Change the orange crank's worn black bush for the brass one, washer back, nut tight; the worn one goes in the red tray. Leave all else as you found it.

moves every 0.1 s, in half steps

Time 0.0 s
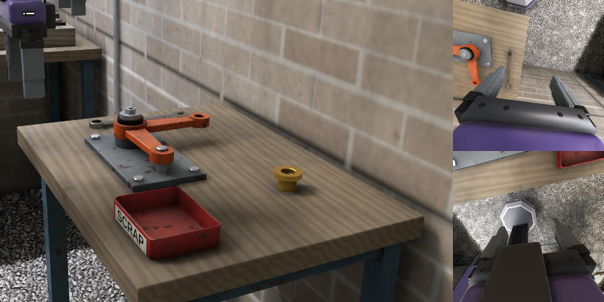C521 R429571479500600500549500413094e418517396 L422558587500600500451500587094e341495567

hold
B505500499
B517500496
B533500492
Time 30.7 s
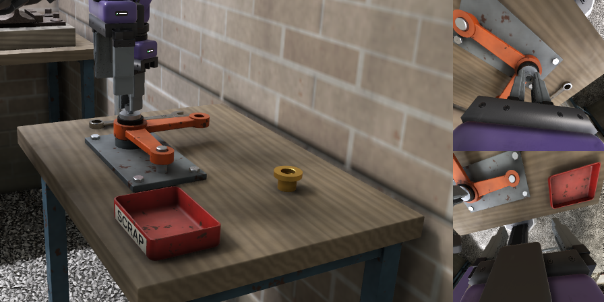C521 R460571489500600500543500410094e444517407 L459595539500600500411500546018e395509581

L500494500502358501500
L500494500502360501500
L500494500502392501500e484466431
L500498500501440498500
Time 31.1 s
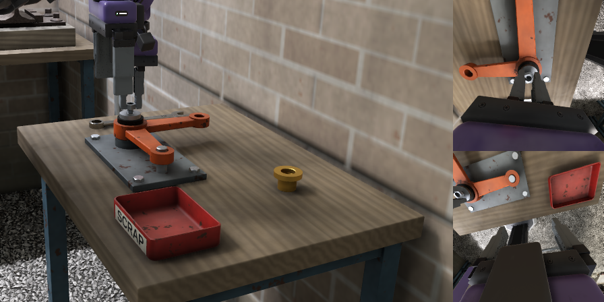C521 R460571489500600500543500410094e444517407 L460595539500600500406500467018e392501570

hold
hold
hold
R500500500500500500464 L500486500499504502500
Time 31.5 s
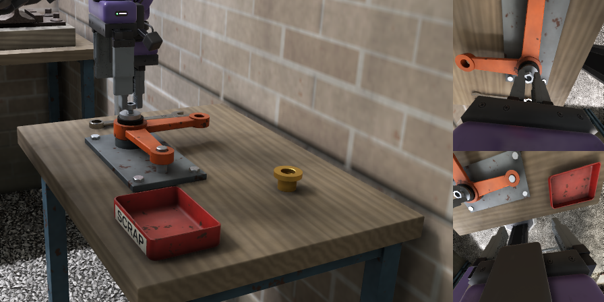C521 R460571489500600500543500410094e444517406 L460595539501600500409500458018e391500567

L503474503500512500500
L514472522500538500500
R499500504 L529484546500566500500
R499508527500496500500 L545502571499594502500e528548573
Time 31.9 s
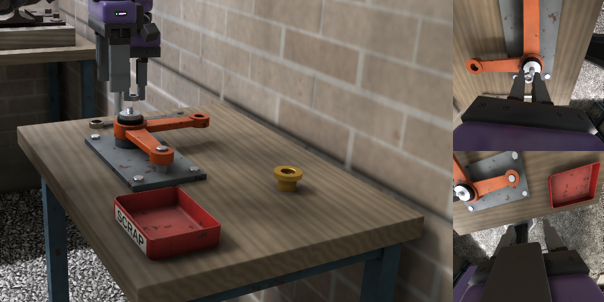C521 R460571489500600500543500410058e444517407 L462591542500600500403500476019e391501571

R500518555500492500500 L557520585500612500500e535568582
R502530585500488500500 L561536593500622500500e538580581
R501536606500486500500 L560542595501626498500e535586571
R500538616500486500500 L559544592501628498500e532588560
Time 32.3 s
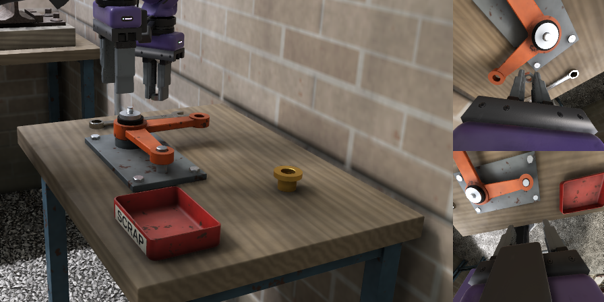C521 R460575501500600500548500412058e449513418 L472595557500600499411500545018e397514585

R499540620500484500500 L560548590501628498500e530594548
R499542620502484501500 L559554586501628498500e530596536
R499546620502484501500 L553560580501622498500e530592523
R500552616503484499500 L539564558501600498500e523578514
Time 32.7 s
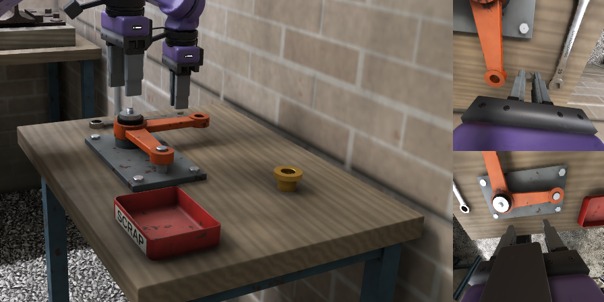C521 R460582522499600499556499417058e455512440 L482605573500600500468500595018e403531592

R498556609503484499500 L524564536501574498500
R499564582503486499500e518538582 L512554515501542498500
R499566551e517538555 L505542504
R501558522503496499500e516532527 L503524497
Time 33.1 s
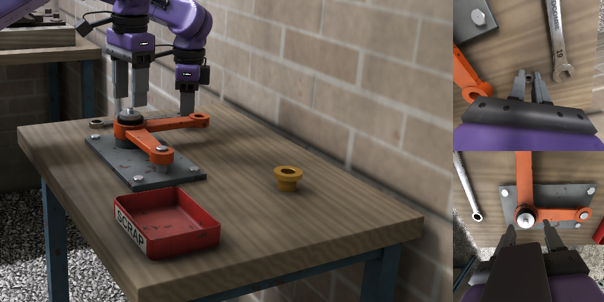C521 R460593538500600499563499422058e458518456 L485615578500600500501500600018e405540593

R500546506
R499526502
L498500499
hold
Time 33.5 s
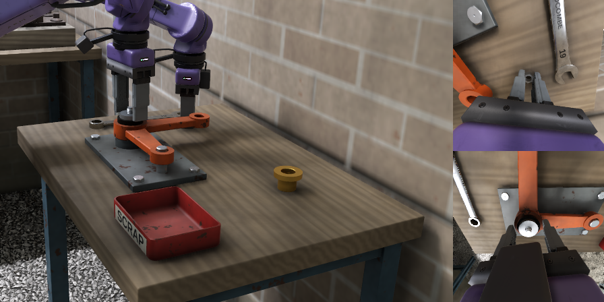C521 R460599539500600500563500423058e460521458 L485616577500600500501500600018e405540593

hold
R501500498
hold
hold
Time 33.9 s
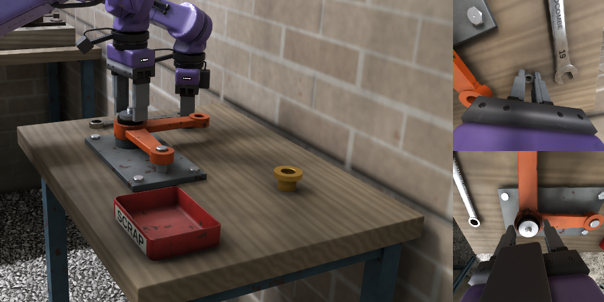C521 R460599539500600500563500423058e460521458 L485616577500600500501500600018e405540593

R500500500500500500460 L500500500500500500540
R499500502500500500460
R499500502500500500460
hold
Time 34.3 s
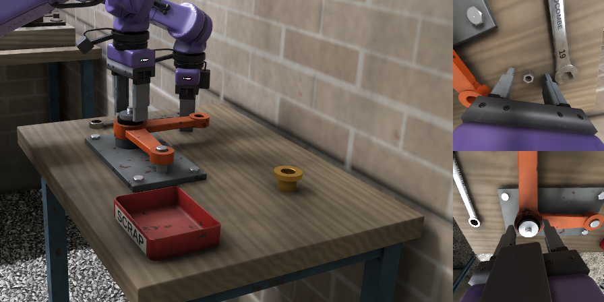C521 R460599539500600500563500423058e460521458 L485616577500600500501500600058e405540593

hold
R500500500500500500462
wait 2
R500492500 L500488500500508500500
R498476499 L500470500500524500500
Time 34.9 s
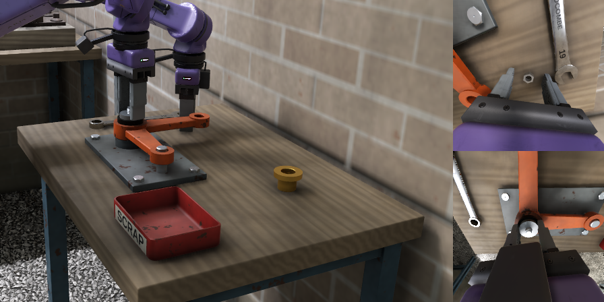C521 R460599539500600500563500423038e460520458 L485616577500600500502500600058e405540593

R498460499 L500450500500554500500
R498452499 L498442499500588500500e495494509
R488464485500502500500 L499440496500614500500e495500509
R470486464500506500500 L503444492500626500500e498506506
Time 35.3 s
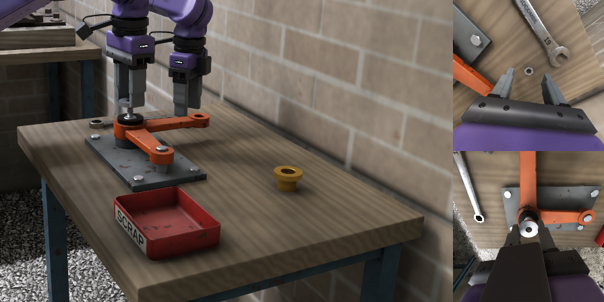C521 R459592538500600500563500422038e458517457 L485607577500600500545500589058e404539594

R447514439500512500500e496486450 L507452481500628500500e504506495
R432540421500516500500e499490442 L512462466502630501500e512510483
R426558415499516502500e500496445 L514474452500630500500e517516474
R426570413499518502500e499500453 L518484447500630500500e522520467
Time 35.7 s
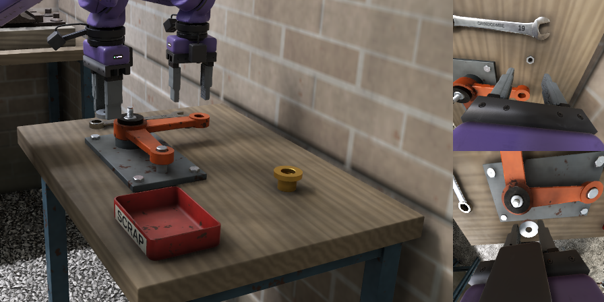C521 R449597526501600501557500418038e458515447 L487599572500600500595500531058e406540592

R436576427499516502500e502506469 L518494447500630500500e523524465
R454580448497512501500e509514493 L520498448501630498500e522524461
R474572472e513520511 L518504447501630498500e522528461
R489560488500504500500e513522517 L518514447500630500500e519530458
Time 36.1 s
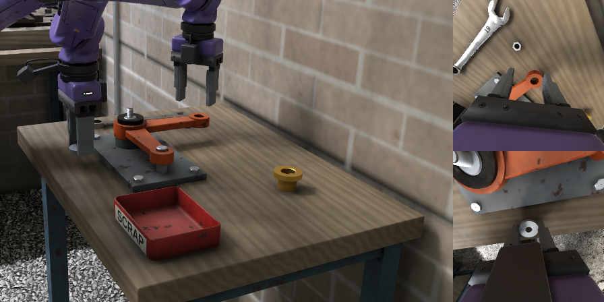C521 R440611516500600500550500413038e459517444 L490598563500600500589500454058e410544586

R497540497 L514528458500612500500e516532467
R500520500 L510544472500580500500e512534477
R500506500500500500500 L505550487500546500500
R499500502 L501548496
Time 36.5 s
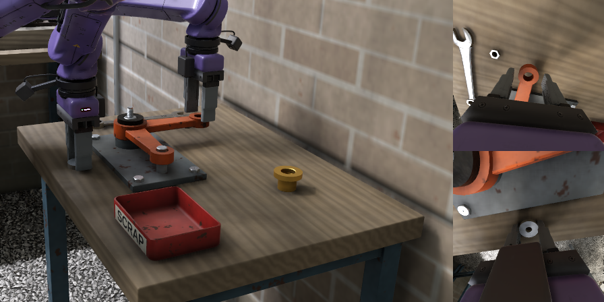C521 R440616515500600500549500413038e460519446 L492604557500600500554501416058e412550581

L500534500
L500518500
hold
hold
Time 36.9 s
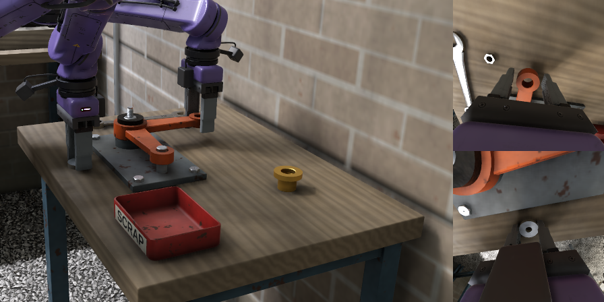C521 R440616516500600500549500413038e460519446 L492609557500600500549501413058e412552581

hold
R500500500500500500528 L500500500498500499460
L499500502498500499460
L499500502500500500460
L498498499500500500490
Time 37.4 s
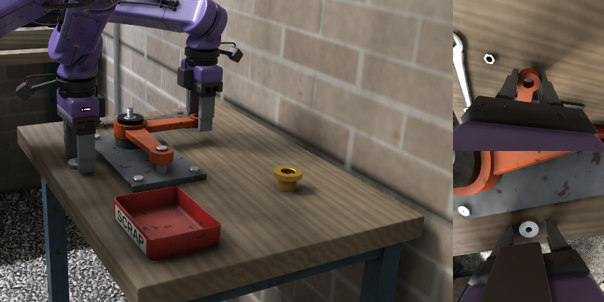C521 R440616516500600500549500413066e460519446 L492609557500600500549500413041e412552581

R500484500500504500500 L498498499501500498490
R500454500500514500500 L500496500500500500490
R506422508500532500500 L498494499
R517402523500556500500e464446488 L498492499
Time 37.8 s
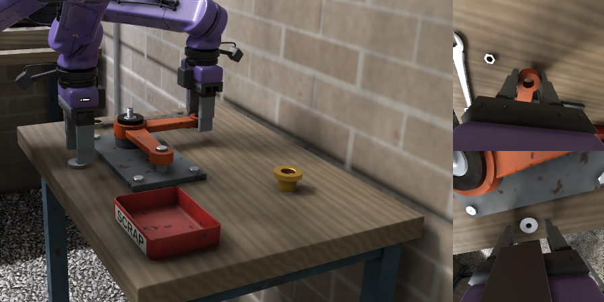C521 R440610516500600500542500409066e457515444 L492609557500600501549501413042e412552581

R539404545500576500500e464450511
R559418569500586500500e469460540 L500494500498500499500
R574438587500588500500e475470567
R581456596500588500500e479482584
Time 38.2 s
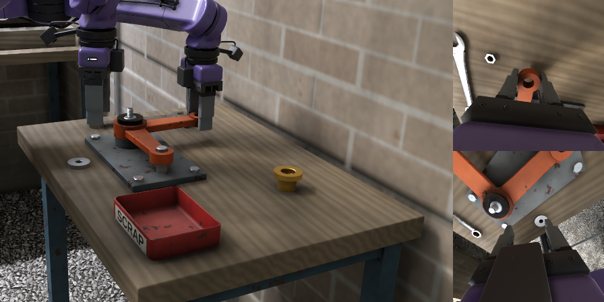C521 R447596524500600500502500400066e452507449 L492609557500600501549501413042e412552581

R572486584500580500500e486496584
R553528561500568500500e492508571
R529554531501548498500e501516551
R511558512501528498500
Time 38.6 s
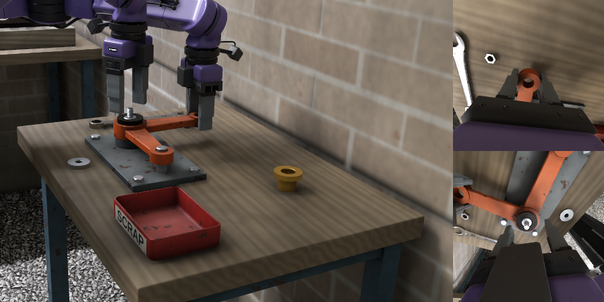C521 R459596538499600499453499412066e450508462 L492609557500600501549501413042e412552581

R503542503
hold
hold
R498502499
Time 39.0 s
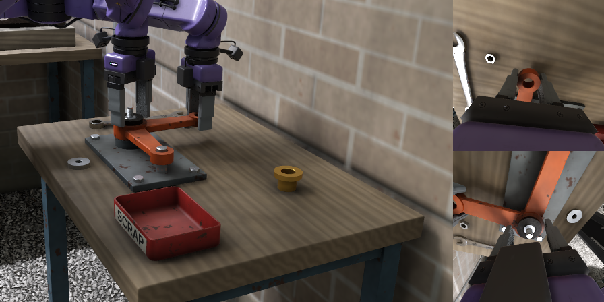C521 R460602539500600500449500414066e451509464 L492609557500600501549501413042e412552581

hold
hold
R501500498500500500460
R499500497500500500460
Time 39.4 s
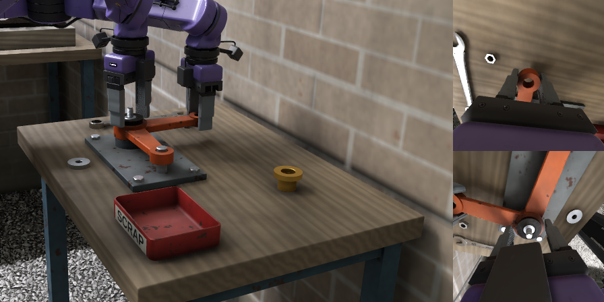C521 R460602539500600500449500414061e451509464 L492609557500600501549501413042e412552581

R499500497500500500460
R498500499500500500490
R498498499500474500490
R498496499500426500490e525526483
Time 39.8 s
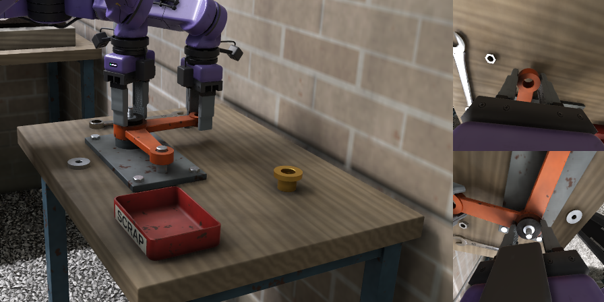C521 R460602539500600500451500413049e451509464 L492609557500600501549501413042e412552581

R498494499500384500500
R501492498500360500500e543552473
R500492500500356500500e541554474
R500490500500354500500e538554477
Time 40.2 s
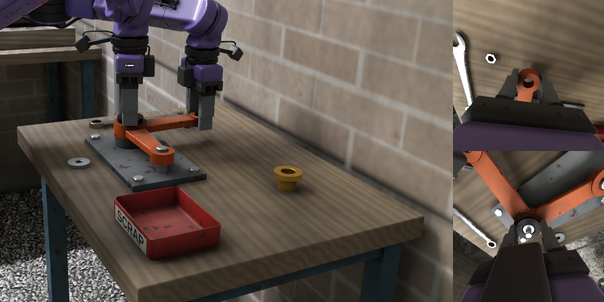C521 R459601539500600500524500403049e457517460 L492609557499600501550501413042e412552581

R500490500500354500500e532552481
R501488498500354500500e527550482
R499488497500356500500e524550485
R501488498500354500500e522550486
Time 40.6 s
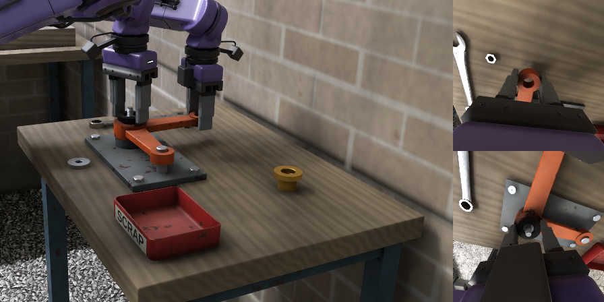C521 R460601539500600500590500456048e463526457 L492609557499600501550501413042e412552581

R500488500500354500500e520550492
R500490500500354500500e517548493
R500490500500356500500e515546494
R500490500501354498500e513546494
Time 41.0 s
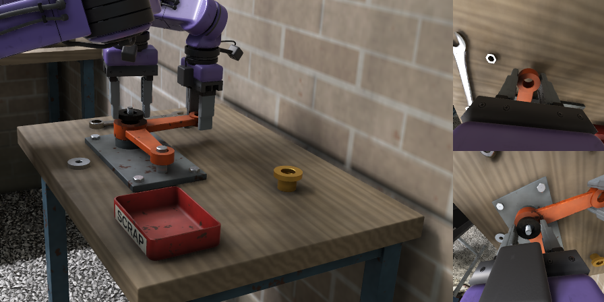C521 R460599539500600500592500540048e466535455 L492609557499600501550501413042e412552581

R500490500501354498500e511548498
R500488500501354498500e510548495
R501488498500406500500
R499486497500498500500
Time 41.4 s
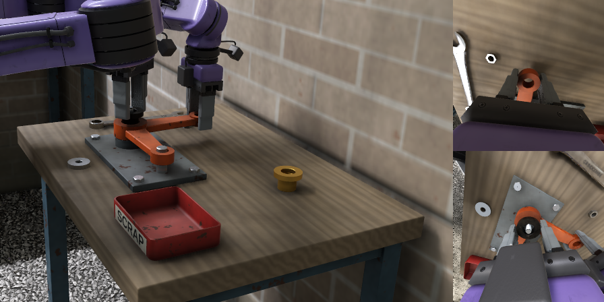C521 R460598539500600500534500594048e468543455 L492609557499600501550501413042e412552581

R499484497500584500500e492460497
R498482499500632500500e487442500
R498480499500646500500e484438503 L498496499
R498480499500650500500e482434504
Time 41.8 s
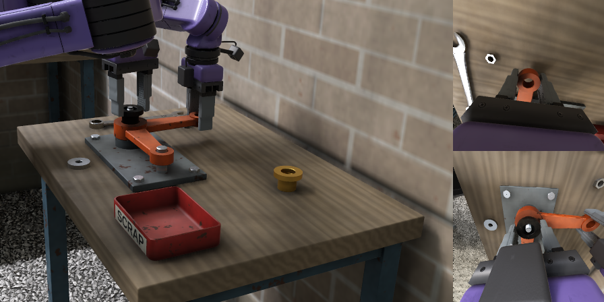C521 R460597539499600500581500559048e466536455 L492609557499600501549502413042e412552581

R498468499498626499500e480436504
R498448499498584499500e478442501
R501428490500546500500e481448489
R507414475500530500500e480450472
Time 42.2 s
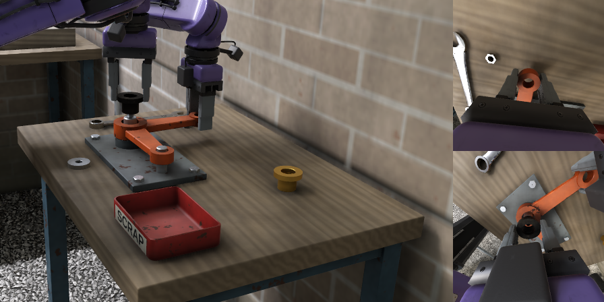C521 R460591539500600500600500506048e463526455 L492609557500600501549501413042e412552581

R514424448500528500500e485458446
R522456417500530500500e490476418
R529492392500530500500e494496396
R535514379500530500500e493512385
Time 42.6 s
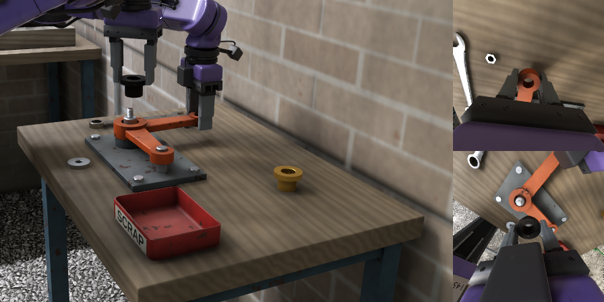C521 R463580526500600501599500485048e461521442 L492609557500600501550501413042e412552581

R534524376497530501500e489522386
R534526378497530501500e484528388
R533530380497530501500e478534391
R533530380498530499500e471538393
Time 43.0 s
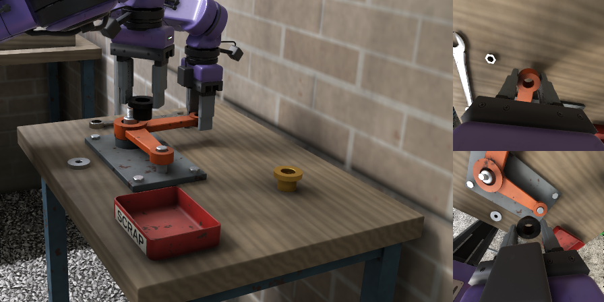C521 R470584505500600501595500467048e458525422 L492609557500600501549501413042e412552581

R531532380498530499500e464544395
R531534380498530499500e459550399
R533534380498530499500e454556406
R533534380499530502500
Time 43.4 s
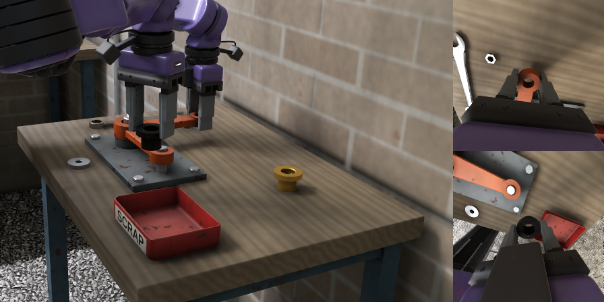C521 R476590485500600500587500450048e452534404 L492609557500600501549501413042e412552581

R533536380499530502500
R530536381498530499500
R527534391498528499500
R523528409498524499500
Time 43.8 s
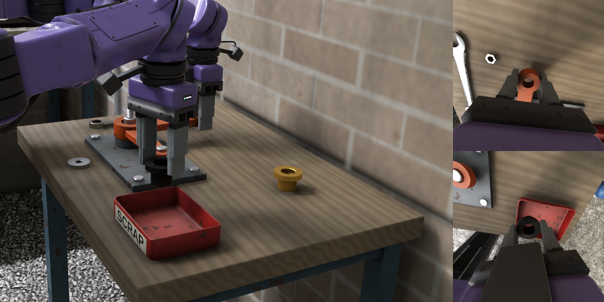C521 R481596467500600501578500437048e442545390 L492609557499600501549501413042e412552581

R516520436497516501500
hold
R500502487498502499500
hold
